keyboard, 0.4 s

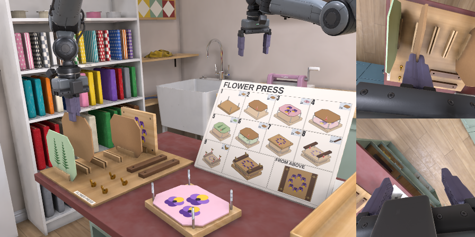R 290 87 1292, -1 99 16, 97 -3 24, 94. L -330 240 968, 0 100 0, 70 0 71, 3. Base. Camera 1286, -1 26 97, 100 4 0

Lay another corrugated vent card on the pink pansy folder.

L> d52 r15 s34 k1 q19 l9 x3
